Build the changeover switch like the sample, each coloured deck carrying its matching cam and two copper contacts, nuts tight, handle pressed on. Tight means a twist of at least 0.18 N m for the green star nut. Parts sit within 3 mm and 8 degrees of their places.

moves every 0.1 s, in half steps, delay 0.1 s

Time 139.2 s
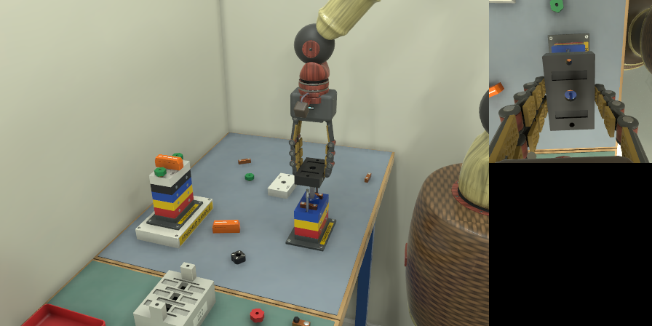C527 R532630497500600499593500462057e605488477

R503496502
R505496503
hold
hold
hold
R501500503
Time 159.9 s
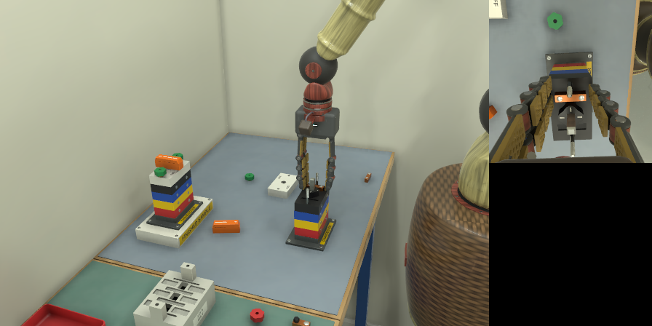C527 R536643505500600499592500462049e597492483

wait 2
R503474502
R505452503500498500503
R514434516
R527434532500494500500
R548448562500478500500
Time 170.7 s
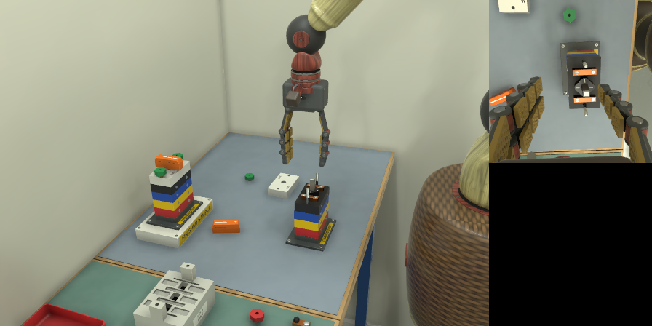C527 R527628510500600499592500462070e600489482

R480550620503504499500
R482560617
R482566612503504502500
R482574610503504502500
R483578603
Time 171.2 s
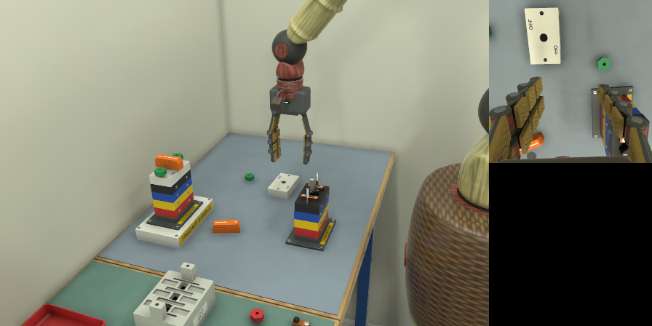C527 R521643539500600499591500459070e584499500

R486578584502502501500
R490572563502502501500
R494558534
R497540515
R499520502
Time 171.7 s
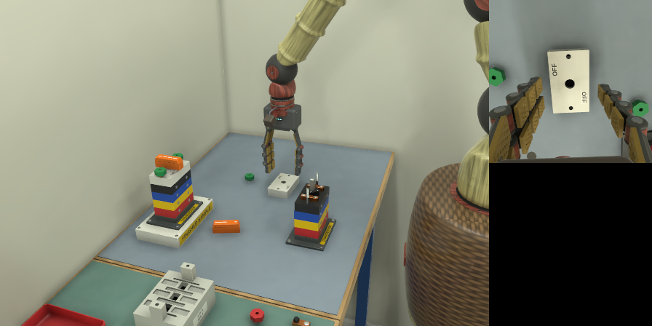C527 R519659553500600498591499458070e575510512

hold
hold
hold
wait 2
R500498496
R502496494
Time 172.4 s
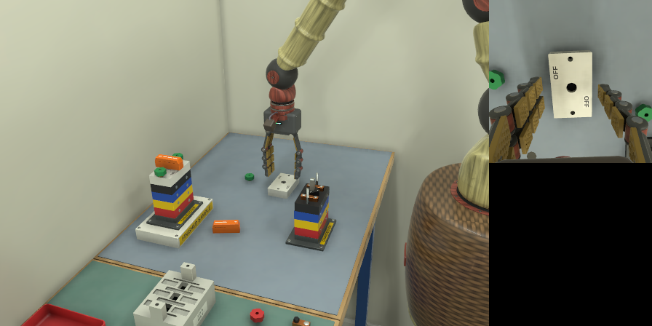C527 R518661553500600499591500458070e574511513

hold
hold
hold
R503512499
R503526499
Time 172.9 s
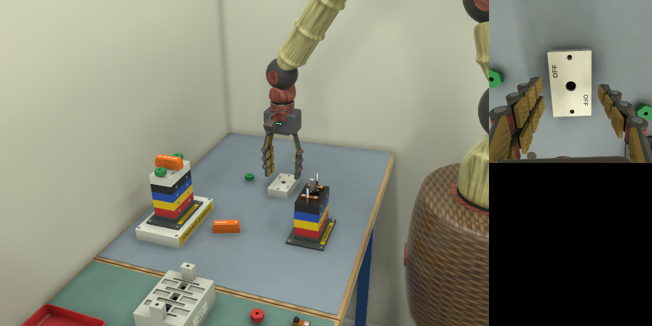C527 R518662553500600500591500458070e573511513

R504534498
R501526498502500501483
R502520497
R502514497
R501506498500500500500
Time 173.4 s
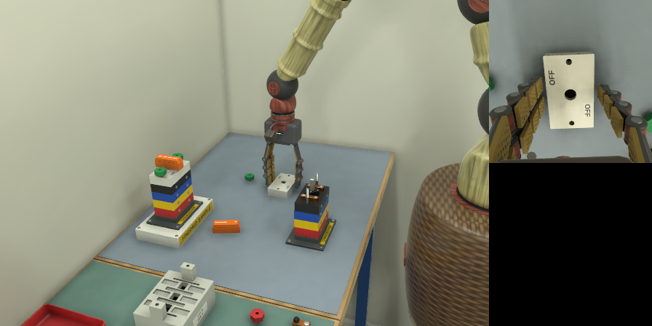C527 R519669552500600500591500458063e571515515

R500500500
hold
hold
R502474497500500500490
R503448492500500500490
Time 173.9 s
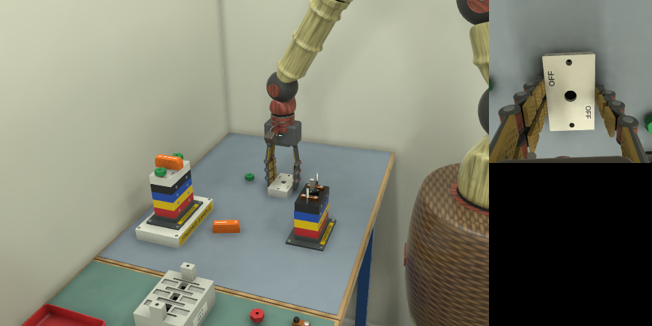C527 R519668552500600500591500458057e571515515

R506414480502498501490
R513396461500498500500
R517386437500498500500
R522390419498498499500
R525402402498496499500
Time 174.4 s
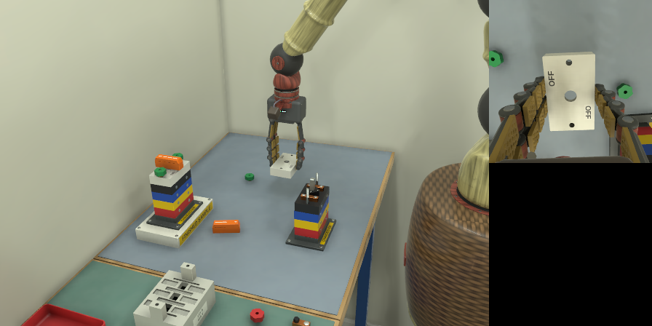C527 R522645542499600501591501459057e584500500

R526412393
R529424385498496499500
R529434381
R531448377
R531462382497498498500
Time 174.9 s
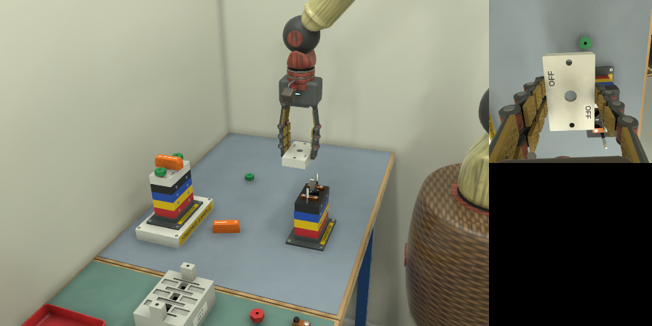C527 R528627513499600501592502461057e602488482

R526486400
R521508428
R512526460
R505528484
R504518498
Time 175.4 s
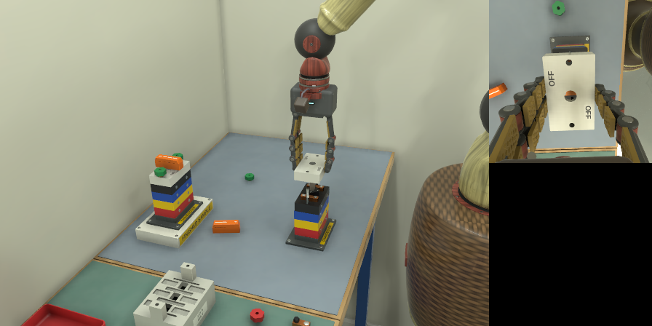C527 R532628498500600500593500462057e607487477

hold
hold
hold
hold
hold
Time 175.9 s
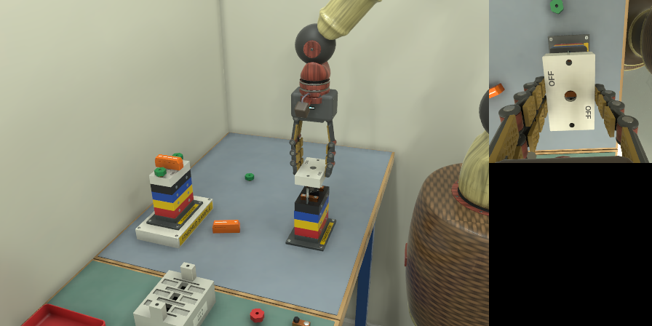C527 R533630497500600500593500462057e606488477

hold
hold
R503496502
R504496505
hold
hold
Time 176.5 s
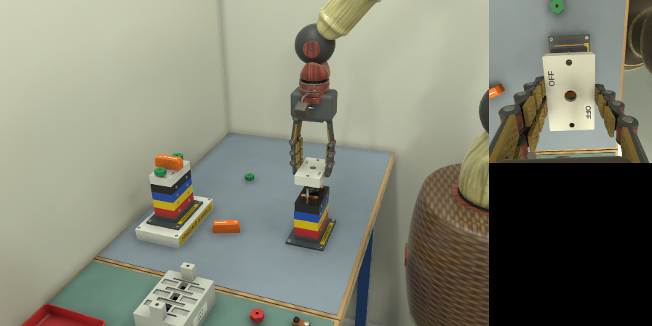C527 R533630498500600500593500462057e606488477

hold
hold
R502502501
R502506501
R502510501
R503510499
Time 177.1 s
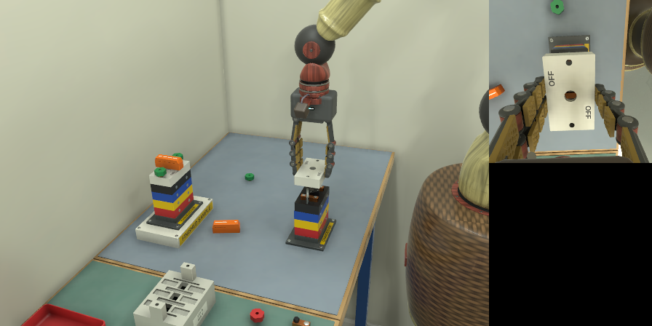C527 R532631498500600500593500462057e604488478

R504508500
R504508500
R503508502
R502508501
hold
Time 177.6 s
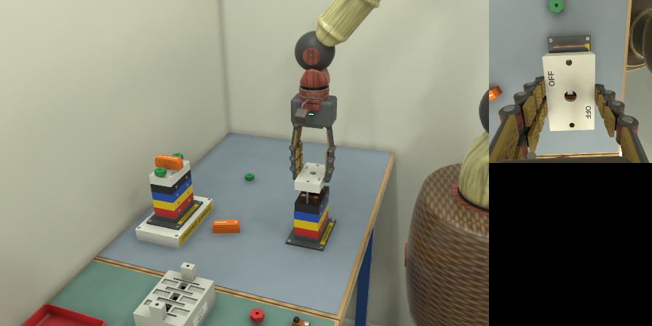C527 R533634498500600500593500462057e603489478

R502498501
hold
hold
R503516502
R503534502
R503540502500498500500
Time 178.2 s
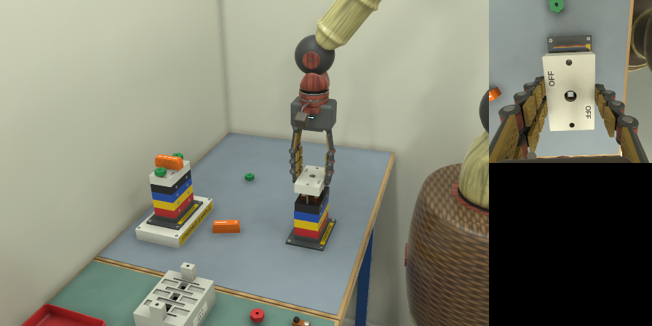C527 R533637498500600500593500462057e602489478

R502530501502498501510
R502514501
hold
hold
hold
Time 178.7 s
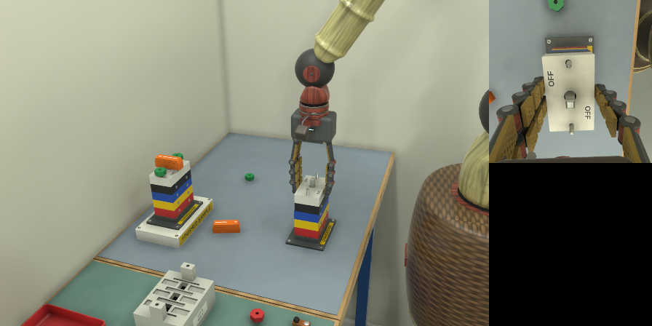C527 R533642498500600500593501463066e597492480

hold
hold
hold
R503476499
R503452502500500500469
R505426508499494502500
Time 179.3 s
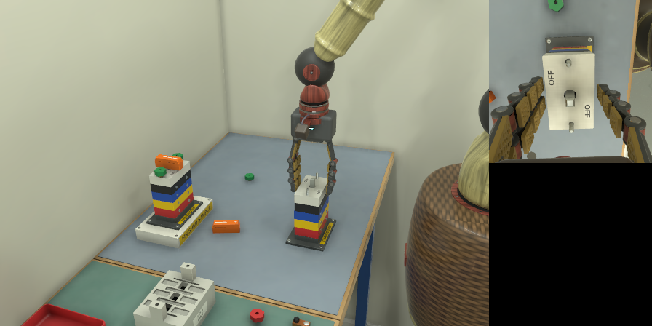C527 R532638498500600501593501463067e600490479

R509416520500482500500
R512416544498454499500
R516426567499428497500
R517454580499410497500
R519484581501404498500
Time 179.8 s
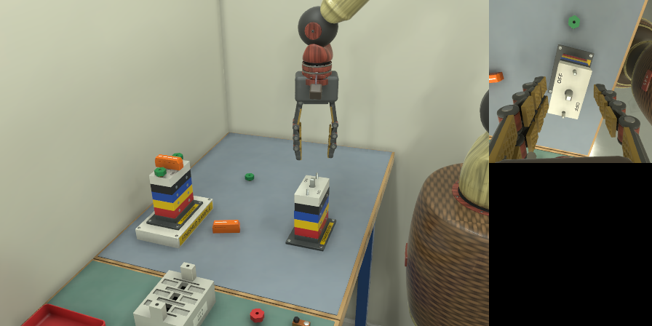C527 R535621507499600500600501498055e610486477

R519516574501402498500
R516534563503402499500
R515552550503402499500
R511560538502402501500
R509568530500402500500
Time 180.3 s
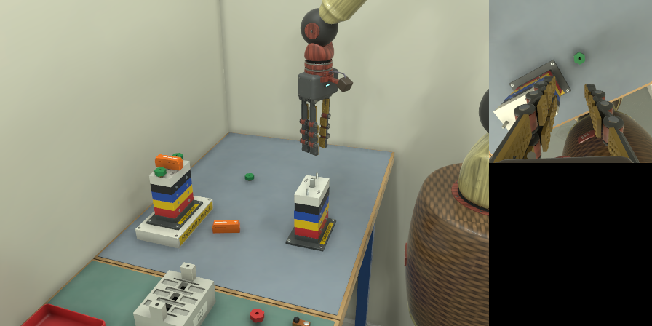C527 R538628523500600499568501573036e606488483

R508574524502402501500
R507584519503402499500
R506592513502404501500
R505592508502422501500
R502584504502444501500
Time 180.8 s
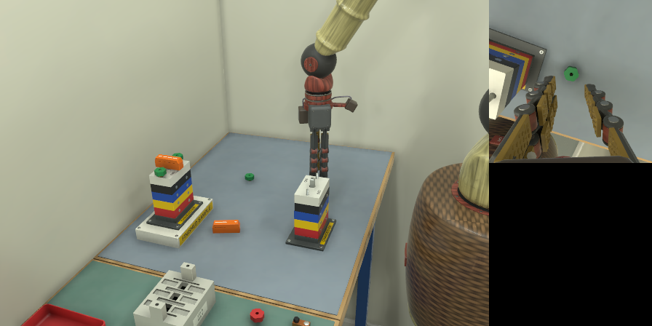C527 R539651528500600499486501599036e591497495

R503566502502470501500
R503544499
R501520498
hold
hold
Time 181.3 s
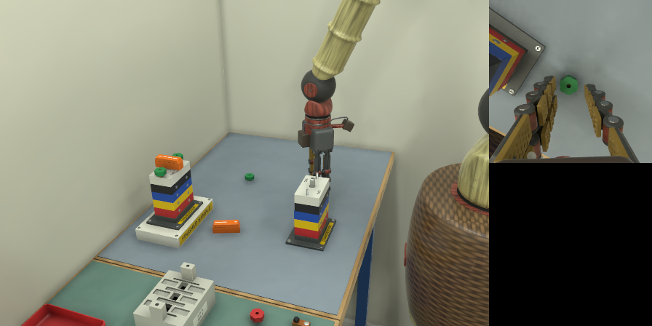C527 R539662529500600500473500596036e585503500

R503496499
hold
R503504499
R502518497
R500526496
R499528497
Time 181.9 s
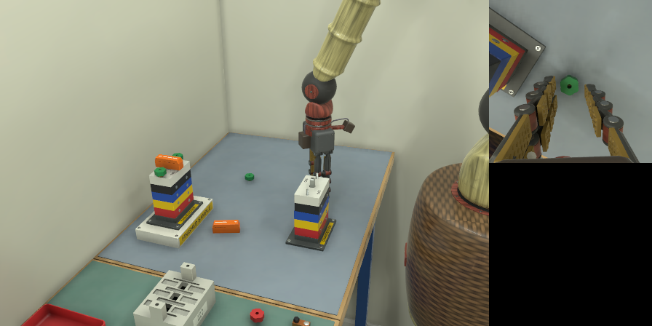C527 R539664528500600500473500596036e583504501

R500522500500500500483
R503516499
R503510499
hold
hold
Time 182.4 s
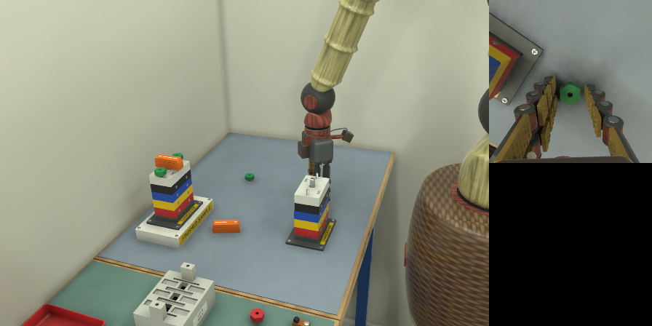C527 R539670528500600500473500596033e580507502

hold
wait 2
R502496501500500500493
R503496499500500500504
hold
hold
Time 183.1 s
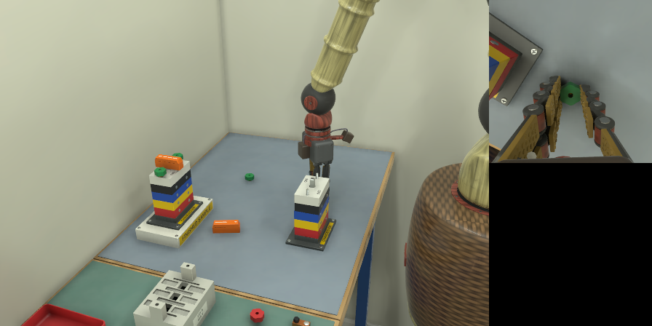C527 R539669528500600500473500596023e580507502

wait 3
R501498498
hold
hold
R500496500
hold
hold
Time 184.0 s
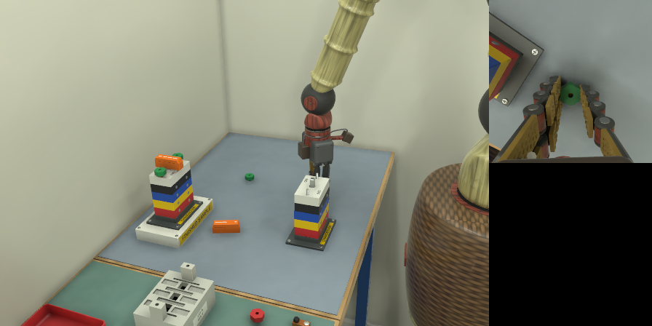C527 R539669528500600500473500596023e580507502

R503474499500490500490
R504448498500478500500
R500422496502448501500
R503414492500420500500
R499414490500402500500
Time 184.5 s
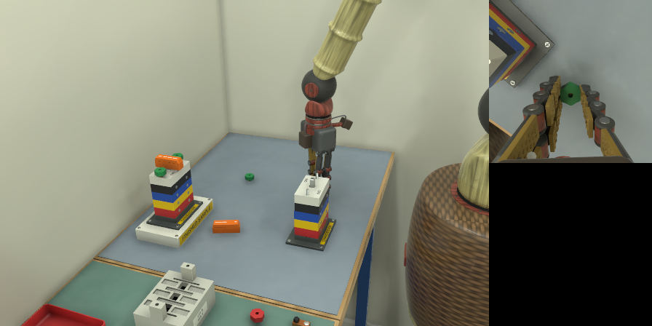C527 R539659527500600500451499587023e585502499

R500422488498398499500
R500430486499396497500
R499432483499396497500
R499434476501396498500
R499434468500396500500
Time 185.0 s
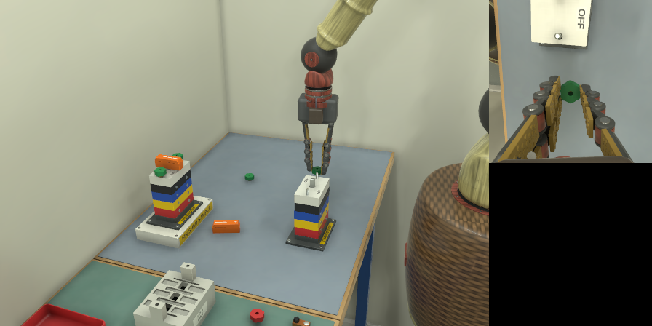C527 R538639523500600501400500508023e599491488

R496436455500398500500
R494440444498402499500
R492462435498424499500
R492484438498452499500
R497510457498478499500
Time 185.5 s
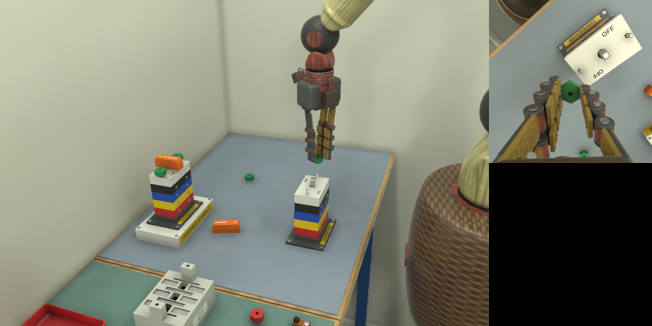C527 R537628511500600501418501443023e607487480

R500522481497492501500
R502518497
hold
hold
hold
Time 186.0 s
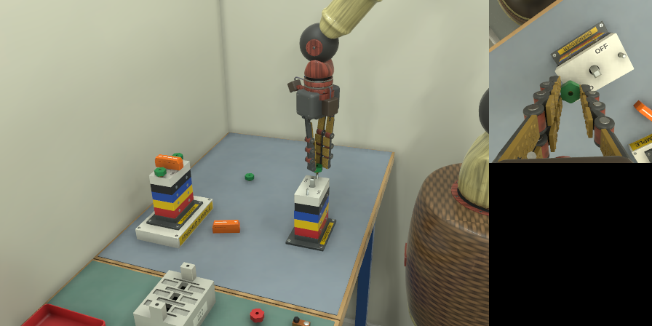C527 R536631507500600500422500438023e606488480

R503498499
hold
hold
hold
hold
R503498502
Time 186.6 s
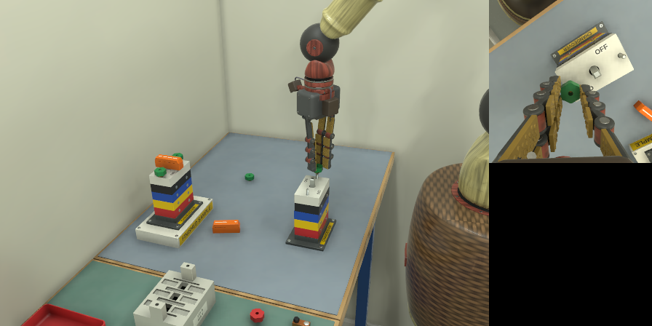C527 R536631507500600500422500438023e605488480

hold
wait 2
R502500501502500501500
R502504501503500502500
R503508499502500504500
R503508499502500504500
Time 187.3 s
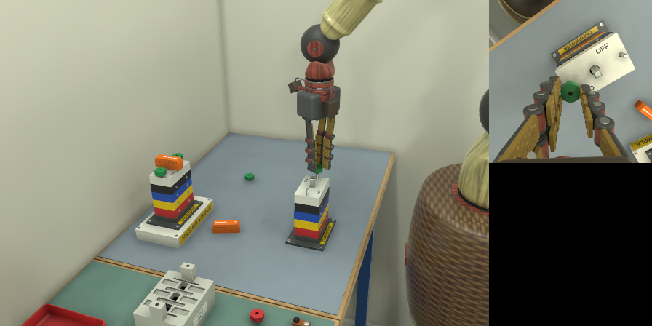C527 R536632507499600502422501438023e605488480

R503510502
R502508501
hold
hold
hold
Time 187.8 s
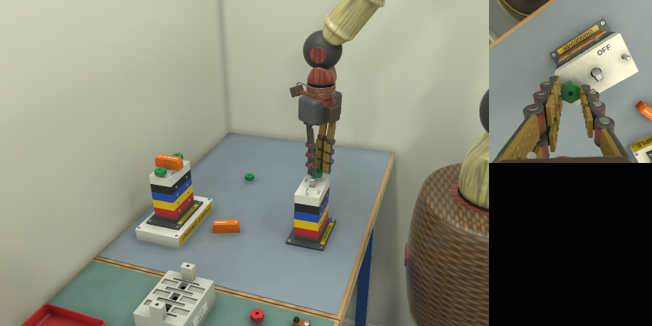C527 R536635507498600502421500438023e604489480

R502496501499548502504
R502496501498596503500
R502496501498622503500
R502496501497624505500
R503496502497626505500
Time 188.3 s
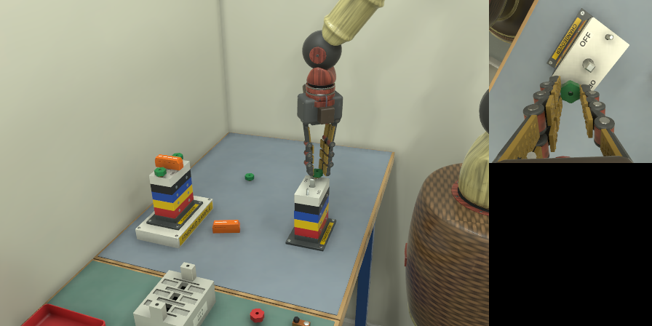C527 R536635507499600502400499495023e604489480

R503496502498626506500
R503496502500626504500
R503496502498626503500
R503496502498626503500
R503496502498626503500
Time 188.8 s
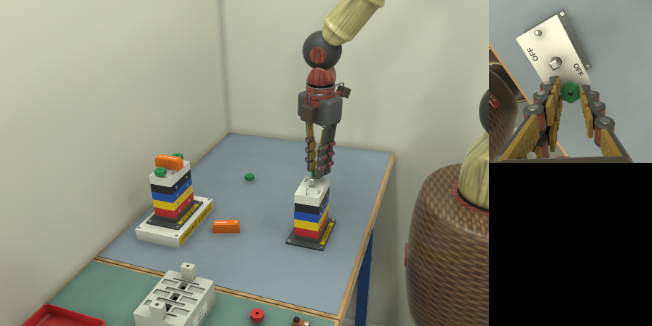C527 R536635507498600502440497580023e604489480

R503496502498624503500
R503496502497624505500
R504496500497626505500
R504496500498626503500
R504496500498626503500
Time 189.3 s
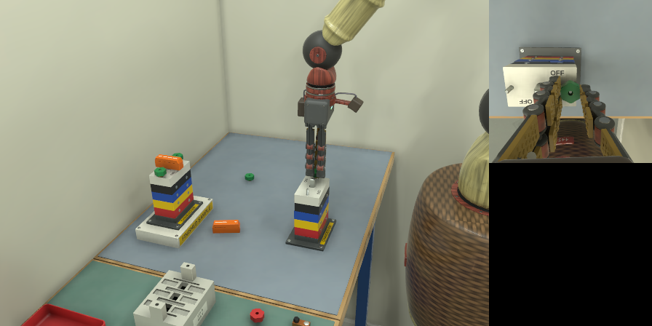C527 R536635507498600502552499585023e605489480

R504496500498626503500
R504496500497626505500
R503496499497626505500
R503498499497624505500
R503498499497624505500
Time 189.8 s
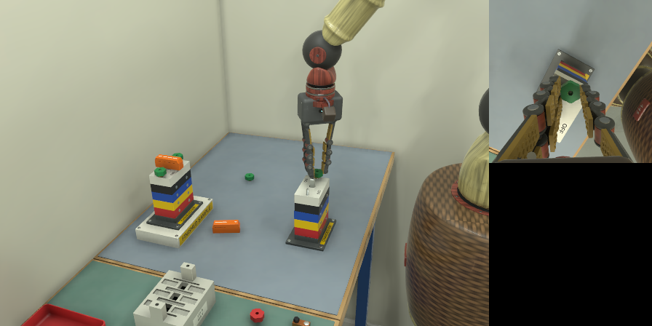C527 R536635507498600503600501504023e605489480

R503498499497626505500
R503498499498626503500
R502498501498626503500
R502498501498618503510
R502498501498580503507
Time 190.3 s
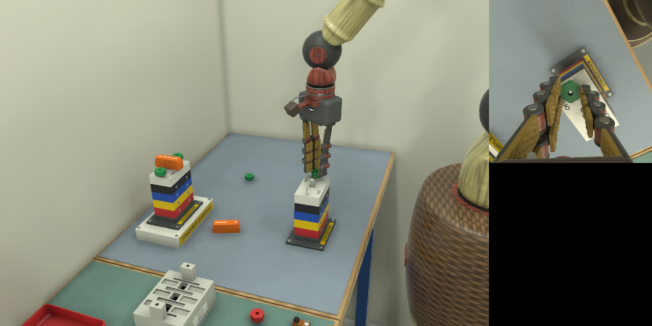C527 R536635507499600502542503409023e605489480

R502496501499536502500
R502484501
R502474501500494500500
R503476499502452501500
R504490500501406498500
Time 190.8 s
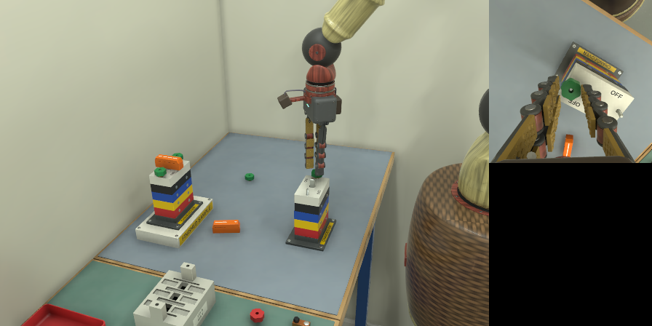C527 R536632507498600502521503402030e607488479

R503498499502380497500
R501498503502376497500
R502498501502374497500
R503498502502374497500
R504498500502374497500
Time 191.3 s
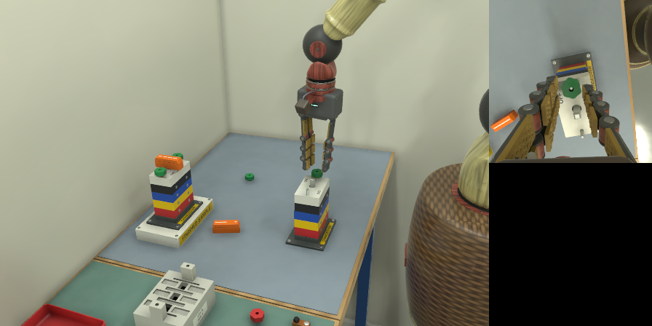C527 R536632507498600502590503457030e607488479

R502498501501374498500
R502498501502374497500
R502498501502374497500
R502498501502374497500e499504502
R503498499502374497500
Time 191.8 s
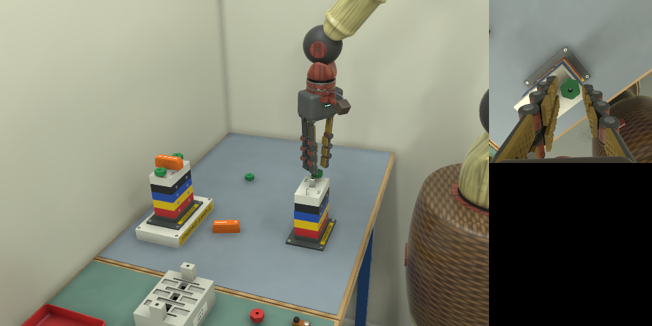C527 R536632507498600502573500568030e607488479

R504498500502374497500
R502496501502374497500
R502498501502374497500
R502498501502374497500
R504498500502374497500
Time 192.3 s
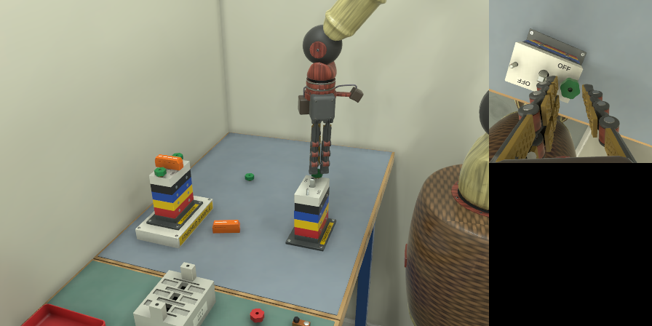C527 R536632507498600502473497596030e607488479

R504498500501374498500
R502498501501374498500
R502498501502374497500
R502498501504374498500
R502498501502374497500
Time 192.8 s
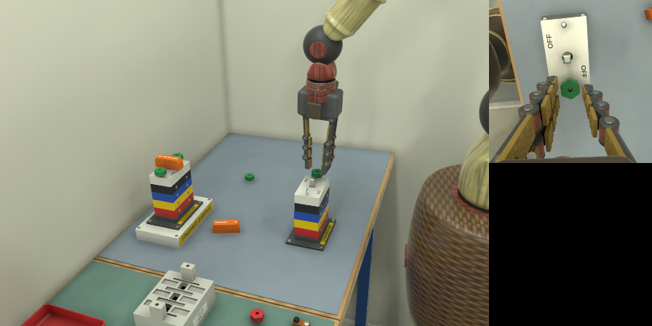C527 R536632507498600502402498521030e606488479

R504498500502374497500
R504500500502382497500
R503512499501422498500
R502520501500466500488
R502518501500492500500
